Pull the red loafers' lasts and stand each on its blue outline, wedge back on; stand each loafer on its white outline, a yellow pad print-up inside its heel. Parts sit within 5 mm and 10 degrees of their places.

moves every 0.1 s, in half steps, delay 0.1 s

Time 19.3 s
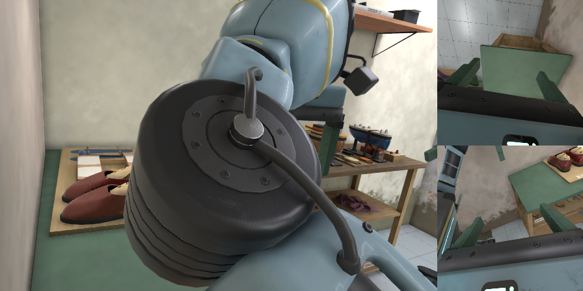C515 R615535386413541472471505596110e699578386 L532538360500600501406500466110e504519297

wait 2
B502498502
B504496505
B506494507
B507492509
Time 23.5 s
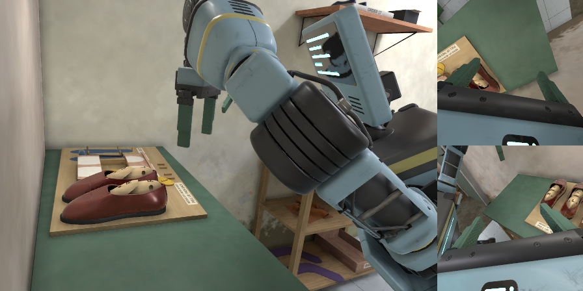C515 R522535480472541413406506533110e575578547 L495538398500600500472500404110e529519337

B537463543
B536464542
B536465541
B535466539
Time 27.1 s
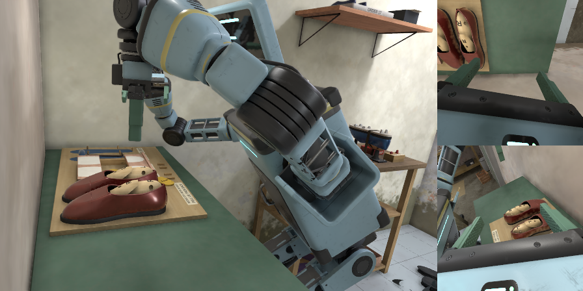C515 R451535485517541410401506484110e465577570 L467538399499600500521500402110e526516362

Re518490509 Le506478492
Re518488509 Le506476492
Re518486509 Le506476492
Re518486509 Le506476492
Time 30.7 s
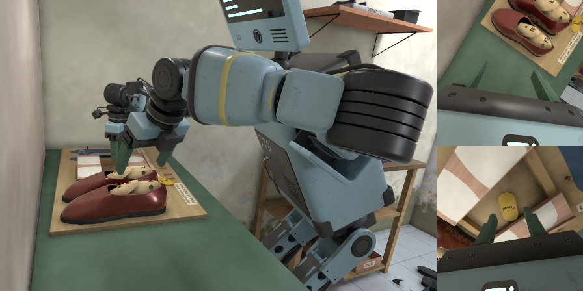C515 R425591506500600500506500600052e468549569 L468558406462587531564501576087e551512344

L498520499508434513500
L498522496505434514500e493512500
L496522495505432514500e477522500
L496518495504434515500e462520507
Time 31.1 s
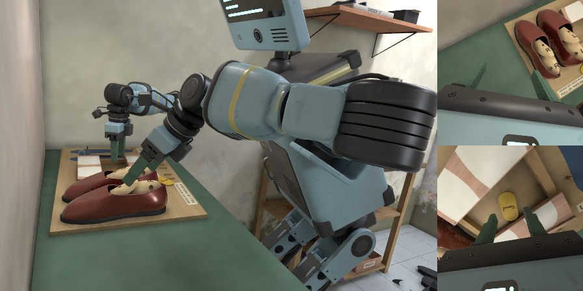C515 R425590506500600500506500600052e468549569 L467564406441580509515500599087e551516343

L499514494501440516500e454504515
L501510496500452513500
L501508496498466509500
L500506497499482504500
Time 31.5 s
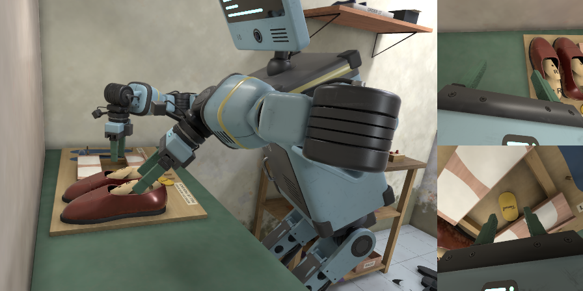C515 R425590506500600500506500600052e468549569 L467566405435575488482500598087e544517345

hold
hold
hold
R498506499
R498514499500502500500
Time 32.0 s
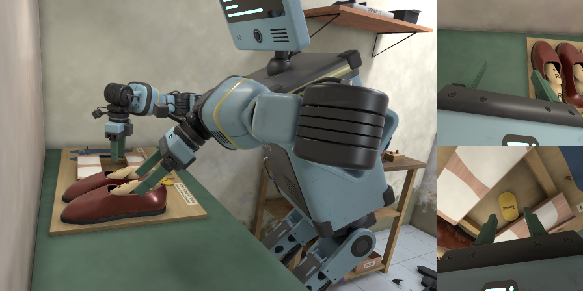C515 R425591506500600500506500600052e468549569 L467567405434574485477500597087e541517347

R500522497
R498530496499502502500
R500534497
R500536497
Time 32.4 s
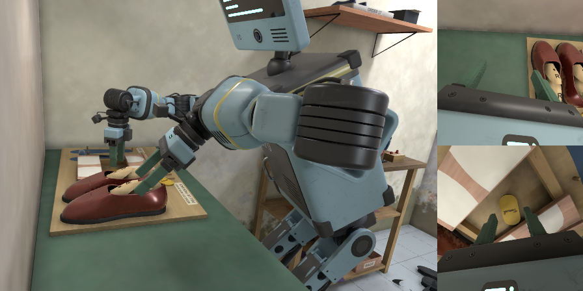C515 R425597505500600500507500600052e469552568 L467567405434574485477500597087e541517346

R500532500
R500528500
R500518500
R500512500
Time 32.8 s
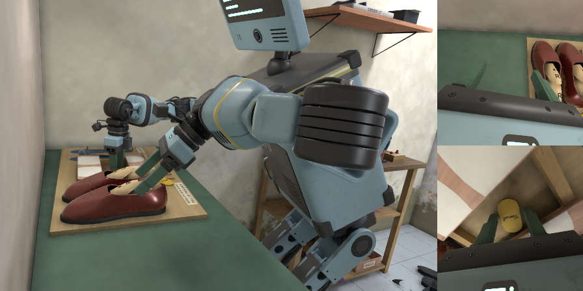C515 R425602505500600500507500600052e469554568 L467567405434574485477500597087e541517346

R500508500
hold
hold
R500500500500500500497
hold
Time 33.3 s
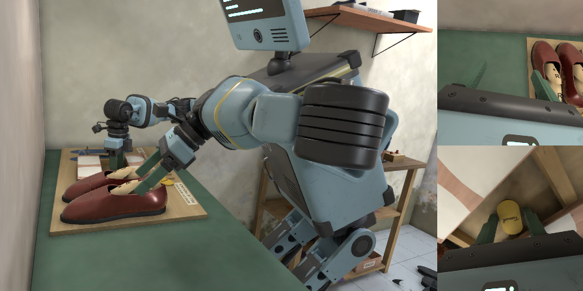C515 R425603505500600499507501600052e469555568 L467566405434574485477500597087e541517346

R500500500500500500497
hold
R500500500500500500497
hold
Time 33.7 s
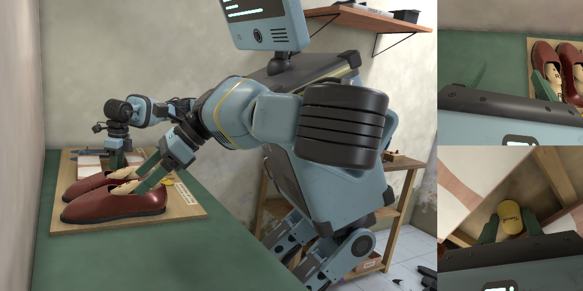C515 R425603505500600499507501600046e469555568 L467567405434574485477500597087e541517346

R500500500500500500497
hold
R500500500500500500497
hold
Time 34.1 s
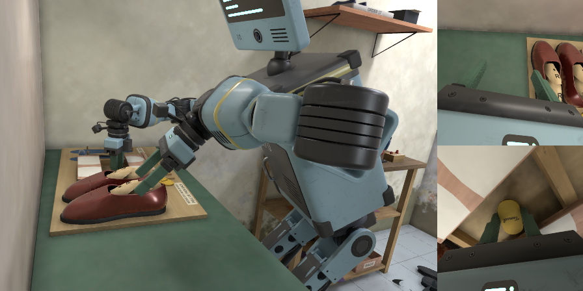C515 R425603505500600499507501600040e469555568 L467567405434574485477500597087e541517346

hold
R500500500500500500496
R500500500500500500508
hold
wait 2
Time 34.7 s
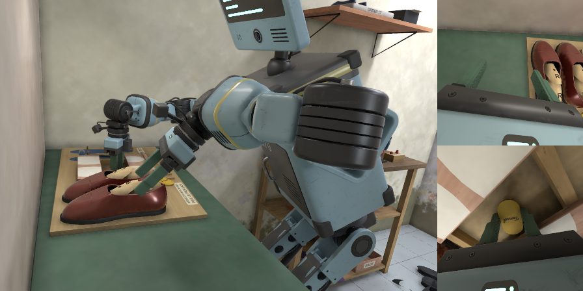C515 R425603505500600499507501600040e469555568 L467567405434574485477500597087e541517346

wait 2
R496496499
R488490499
R487476498
R488462499
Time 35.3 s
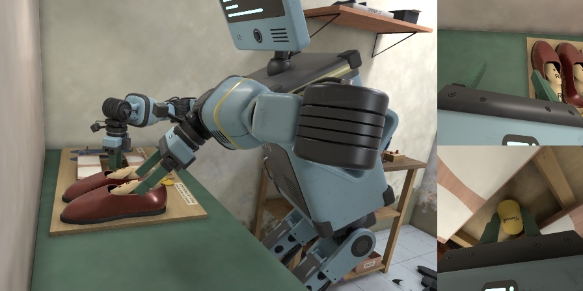C515 R423602505500600499507501600040e469554568 L467567405434574485477500597087e541517346

R496446502502504501500
R505438506500508500500
R521440519500518500500
R537452531500530500500e508468546
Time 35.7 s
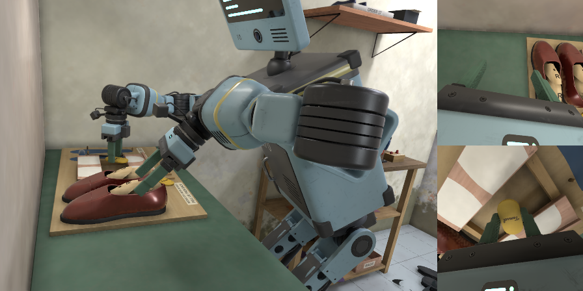C515 R423590506499600500512501599040e468550567 L467567405434574485477500597087e541517346

R553466543500544500500e517474563
R565480550498554499500e526480572
R569492552498558499500e532482574
R566496552500556497500e535486569
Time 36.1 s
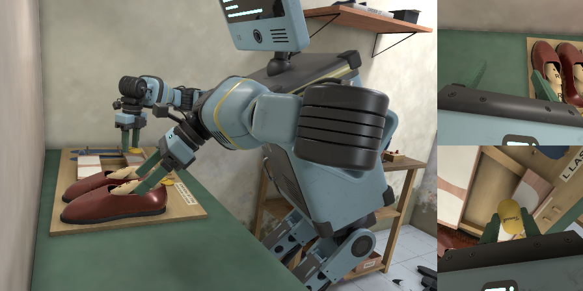C515 R435584515498600500544501590040e471545580 L467567405434574485477500597087e541517346

R569498552500556497500
R570502553500558500500
R564518551500554500500
R555534544500546497500
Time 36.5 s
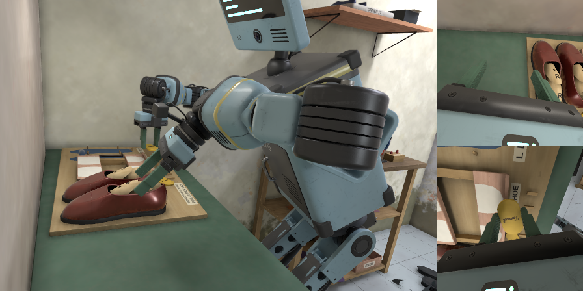C515 R450584526498600500577501564040e480543594 L467567405434574485477500597087e541517346

R543552533500536497500
R530564523500526500500
R519560515500516500500
R510548510500508500500
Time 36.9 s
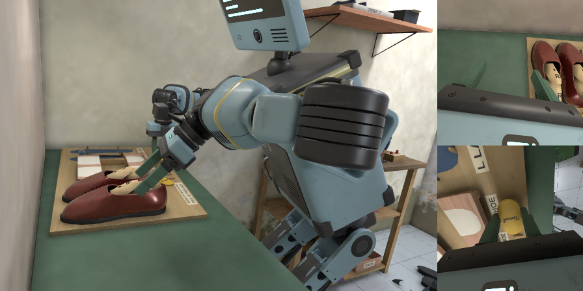C515 R458597533499600500591501542040e489547604 L467567405434574485477500597087e541517346

R504530505500504500500
R502516501
hold
R498500499500500500510
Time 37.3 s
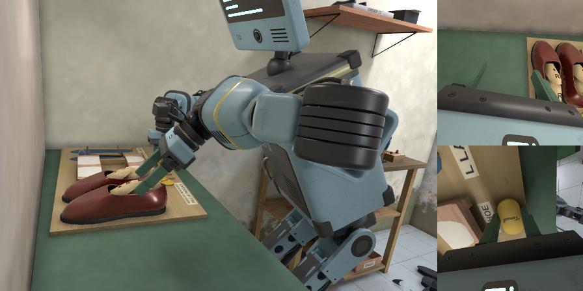C515 R459601534499600500591501541040e490549605 L467567405434574485477500597087e541517346

hold
R500500500
hold
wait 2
R500490497500498500500
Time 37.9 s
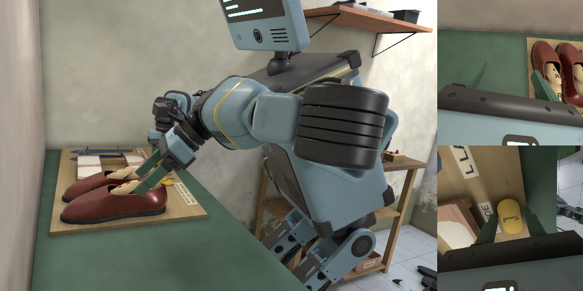C515 R459601534499600500591501541050e490549605 L467566405434574485477500597087e541517346

R499478494502496501503
R495458481503488502500
R492444464508476503500
R488442440511460506500e444482442
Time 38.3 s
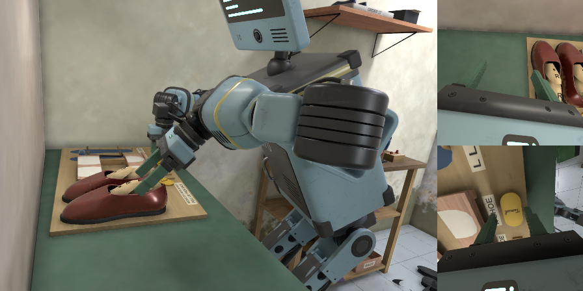C515 R458595531498600501589501547053e488548603 L467566405434574485477500597087e541517347

R484448422513448510500e434478422
R483462417514444511500e438466420
R484474418512446511500e448454426
R483478420510448513500e457452427
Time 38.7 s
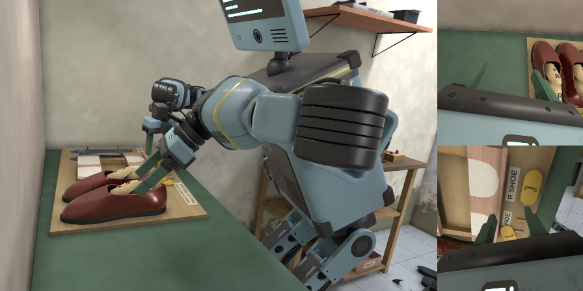C515 R455585515489599509565500576053e475543588 L467566405434574485477500597087e541517347

R482480421509448514500e464468428
R482480418506446515500e472478431
R482480418504446515500
R483480417504448515500
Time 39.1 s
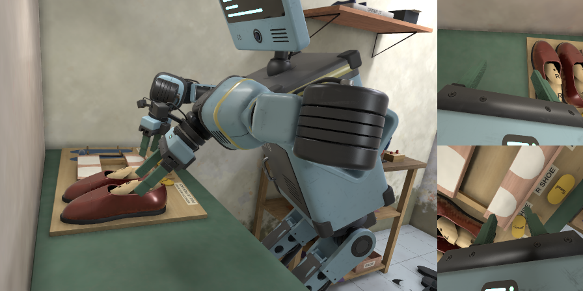C515 R451581498476597507531500595053e467535572 L467566405434574485477500597087e541517347

R483480417502448517500
R482480411501444518500
R482482408498444519500
R484490412498446516500
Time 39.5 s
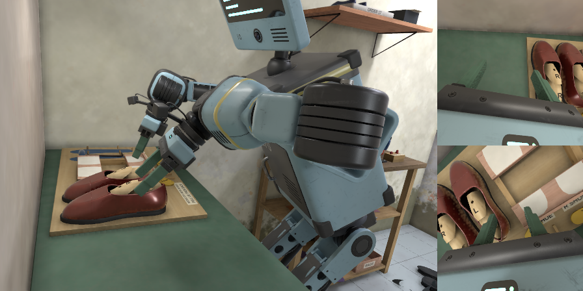C515 R448576479463593497491500600053e464532559 L467567405434574485477500597087e541516347

R487500425496452515500
R490508444496466512500
R495512464497478508500
R496508482498488503500
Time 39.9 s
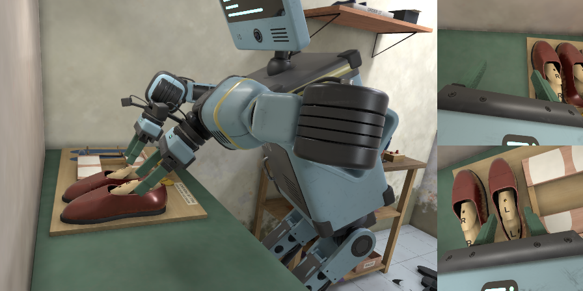C515 R445577465457589482461500592053e463533552 L467567405434574485477500597087e541516347

hold
hold
hold
R500504500
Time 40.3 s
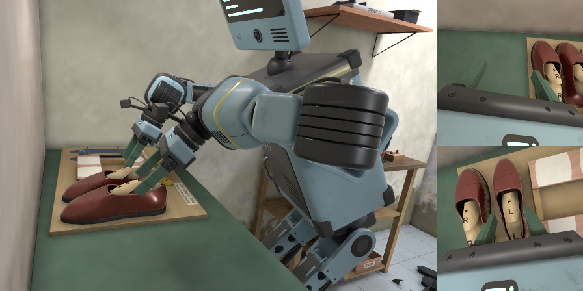C515 R445577463457588480458500591053e463533551 L467566405434574485477500597087e541516347

R498512499501502498500e500498497
R496522499
R493528500500502500500
R493530500498502499500
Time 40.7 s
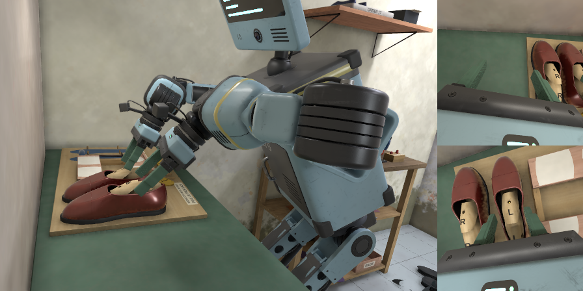C515 R444581463457588481459500591053e463534551 L467567405434574485477500597087e541517347

R493528500
R494520498
R497512498
hold
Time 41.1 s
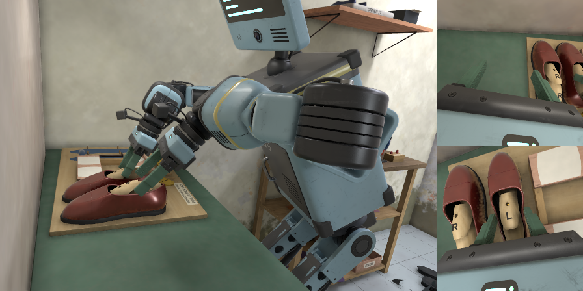C515 R443586463458589481460501591053e463537551 L467567405434574485477500597087e541517347

hold
R500500500500500500460
R500500500500500500460
R500500500500500500460
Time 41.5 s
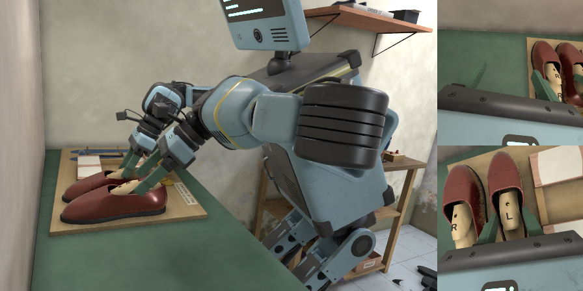C515 R443586463458589481459501591039e463537550 L467566405434574485477500597087e541516346

R500500500500500500464
hold
R500496500
R502492501
R502490501
R502490501
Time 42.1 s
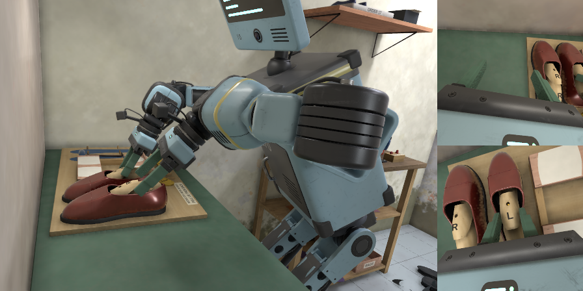C515 R443585463458589481459501591035e463537551 L467567405434574485477500597087e541517347

hold
hold
hold
R500492500
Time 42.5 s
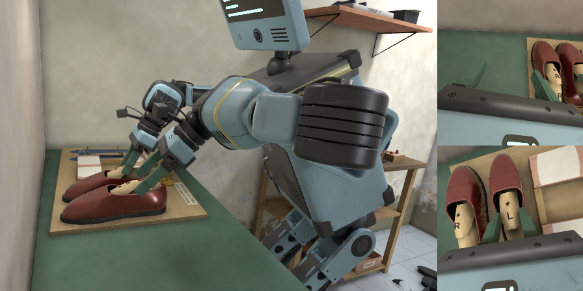C515 R443584463458589481459501591035e463536551 L467567405434574485477500597087e541517346

R500484500
R502470501
R502460501
R498456509
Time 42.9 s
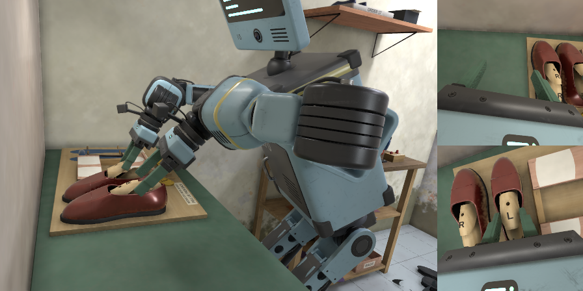C515 R443580463458589481459501591035e463535551 L467567405434574485477500597087e541517347

R494460521501500498500
R487472543
R480488563502500497500
R475506576504500498500e511498571
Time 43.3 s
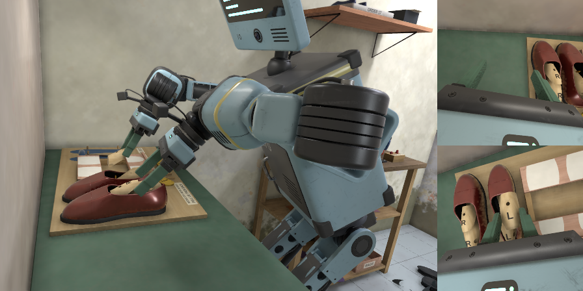C515 R441573469459589481459500591035e463531555 L467567405434574485477500597087e541516347

R473522582505500496500e516504572
R472532584504500495500e520512573
R472536584502500497500
R473542585504502495500
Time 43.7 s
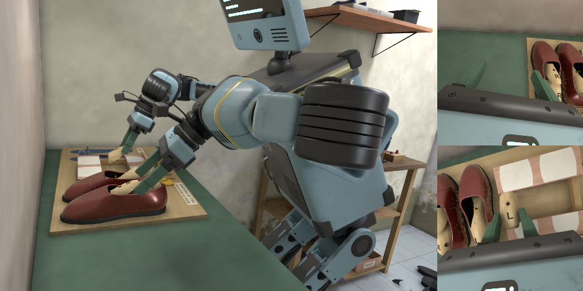C515 R435577487461591484459499591035e466532570 L467566405434574485477500597087e541516346

R473538585
R474538581504500498500
R476534575504500498500
R483526555502500497500
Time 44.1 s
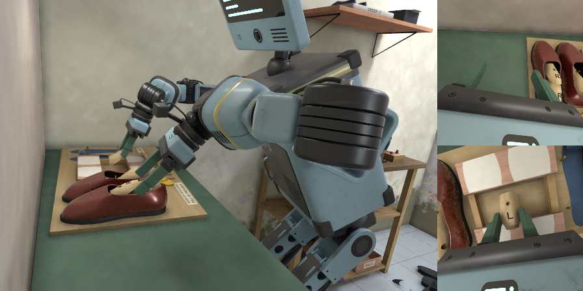C515 R430586504463592486460498591035e473536584 L467567405434574485477500597087e541517346

R489516534
R494508515
R498502506
hold
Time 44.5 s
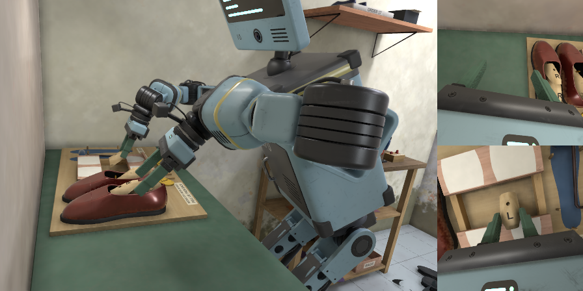C515 R427589511464592486460498591035e476538590 L467567405434574485477500597087e541517346

hold
R500502500
R500504500
R500510500e498494499
R498514499e498496499
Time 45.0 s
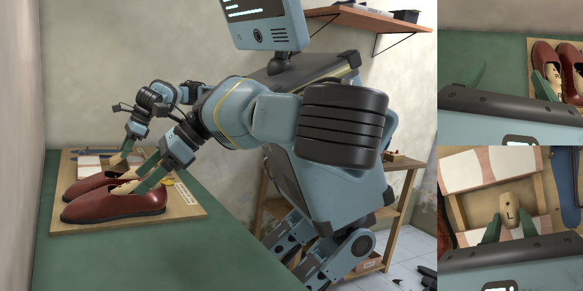C515 R427590511464592487460498591035e476538590 L467567405434574485477500597087e541517346

R498516499e500508497
R500516500e500508497
R500514500
R500508500
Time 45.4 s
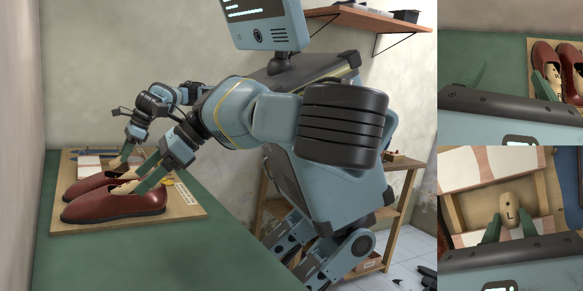C515 R427593511464592487460498592035e476538590 L467567405434574485477500597087e541517347

R501502498498498499500
R501500498500498497518
hold
hold
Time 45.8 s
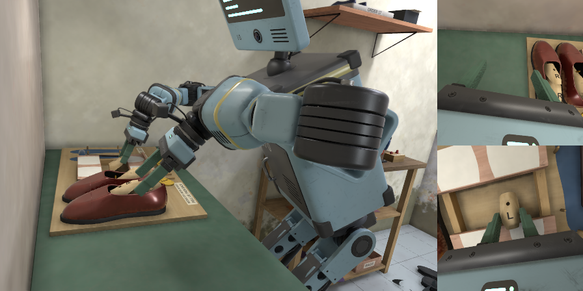C515 R427594511465593486459498591043e476539590 L467566405434574485477500597087e541517346

hold
hold
hold
R500490500 L498502516499498502490
R499480502 L492506537499496504500
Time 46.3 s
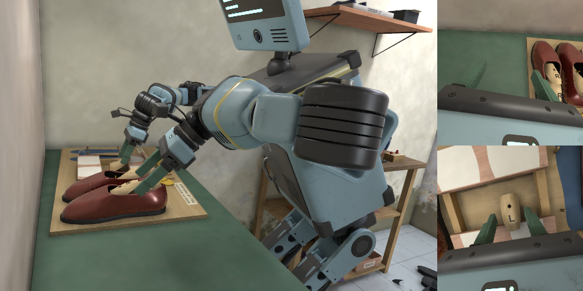C515 R427594511465593486459498591053e476539590 L467567405434574484477500597087e541517346

R490470507501502498500 L487510573497494510500e411488551
R479466514502502494500 L487514603495494514500e380488579
R462476527503500490500 L492514617494492515500e367494605
R447490537504500488500 L496514618494492518500e375504621
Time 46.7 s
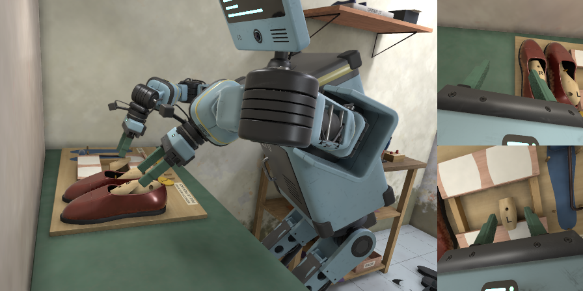C515 R424587513468594487460499591053e475536589 L465569422430568480473500596077e524515357

R437504543506500485500 L496516618494492518500e388510638
R436508544506500485465 L495516616495492516500e407490655
R437510543506500485500 L492516617495492516500e431454674
R440512542506500485500 L493516615495492516500e455442685
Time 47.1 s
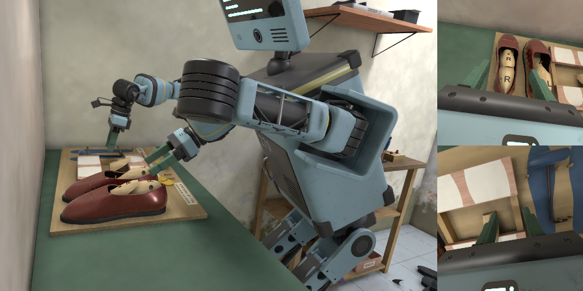C515 R411588521478597491459499591040e473535586 L464572447423558472466500594077e500515386

R437512543506502485500 L495522606495492516500e473472668
R435508543506502485500 L494524594496494515500e484506634
R440512540506500485500 L497524563497496508500e490524583
R445508536504500488500 L498516536e496518545
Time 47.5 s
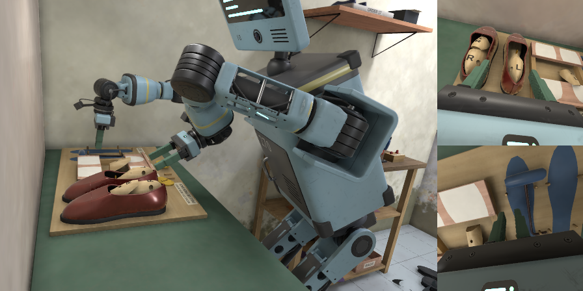C515 R397590530491599496460500591018e469535576 L462577468419548466461500592077e493509421

R457508530504502491500 L500508517500500503500
R470508523505502494500
R483502512
L500500500
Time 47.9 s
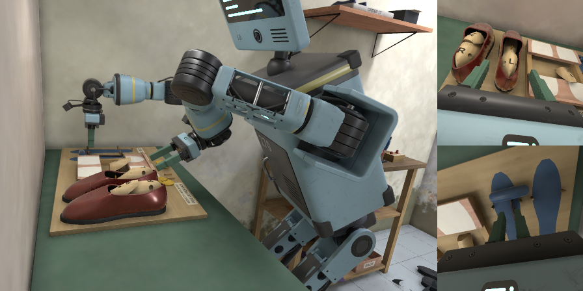C515 R389592536497600498460501592018e464535560 L462579471419546465460499592077e492512427

hold
R499500502500500500500
hold
hold
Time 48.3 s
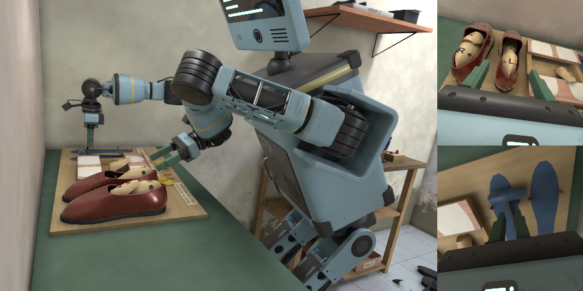C515 R389592536497600498460500592018e464535560 L462579471419547465460499592077e492512427

R504510501 L494510498
R510522503500498500500 L488522496498500499500
R516534505 L480534493
R516538505 L474542491
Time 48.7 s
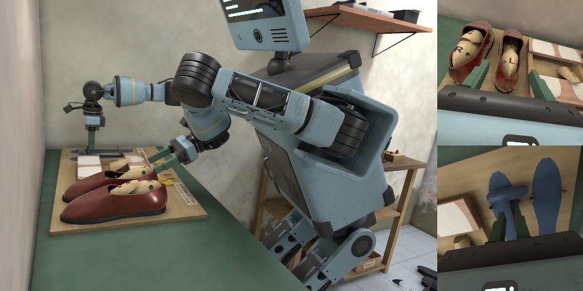C515 R390595537497600498459500591018e464536562 L460582471419547465460500592077e492513427

R510538500 L473542489501498498500
R502532494 L474536488
R493522492 L480528490500500500500
R487512490 L486520495
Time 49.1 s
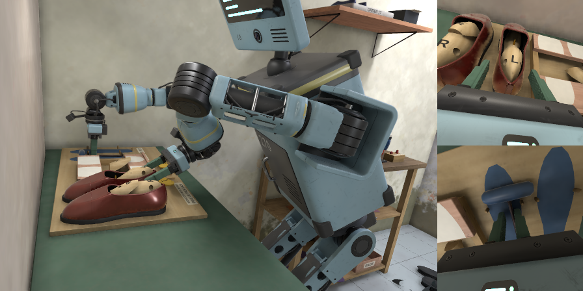C515 R392602536497600498459500591018e465540565 L455590468420547464459500591077e491518426

R487504490 L494510498
R489502494
R492502497
L500500500
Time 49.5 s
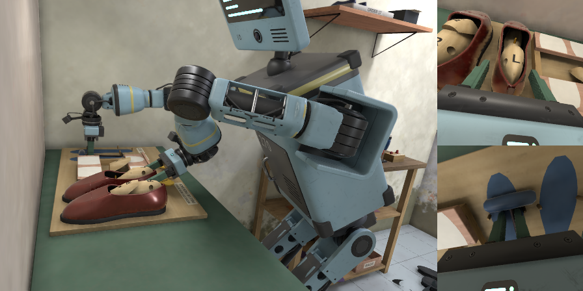C515 R389603535497600498459501591018e464541559 L453592468419547464460500592077e490520426

hold
L500500500500500500474
hold
hold
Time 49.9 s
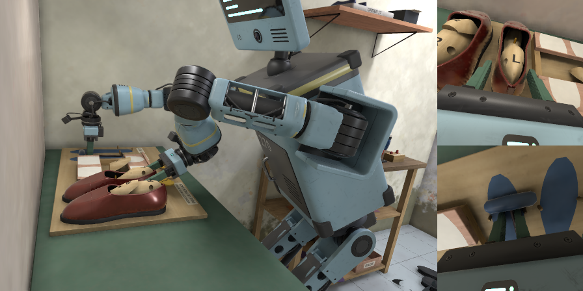C515 R389603535497600498459501591018e464541558 L453592468419547465460500592063e490520426

hold
R500500500500500500482
hold
hold
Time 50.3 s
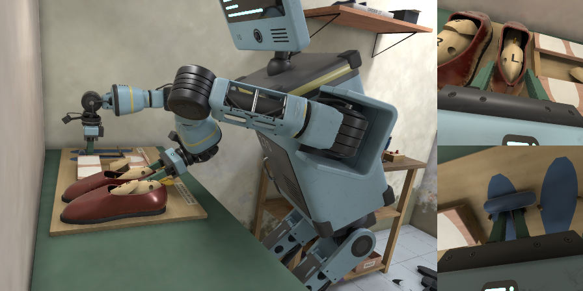C515 R389603535497600498459500591006e464541558 L454591468419547464460500592060e490520426

hold
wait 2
R498490499
R498476499
R503460490499500504500
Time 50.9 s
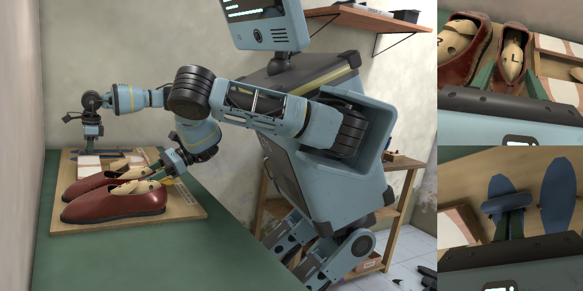C515 R389602535497600498459500591005e464541558 L454591468419547464460500592060e490520426

R510448477498500506500
R521442459497500508500
R532440439494500511500
R541444423491502516500
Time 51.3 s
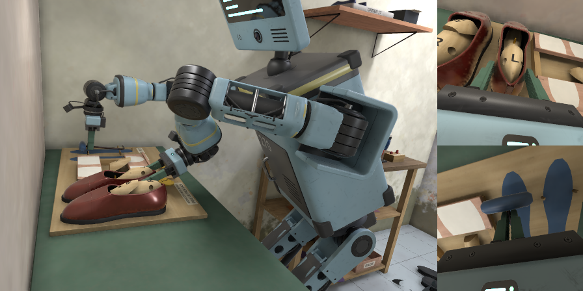C515 R392591528492600497459500591005e465536564 L454591468419547464460500592060e490520426

R546450417490502517500
R547456415491502516500
R544458415491502516500
R545460414491500516500
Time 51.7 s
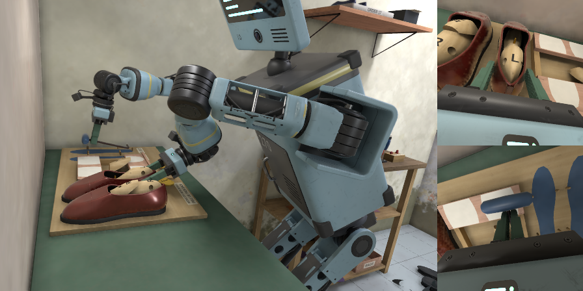C515 R402580511480597491461501592005e467532572 L454591468419547464460500592060e490520426

R548462411491500516500
R547462408491502518500
R548462411491502518500e494480478
R549462409490502517500
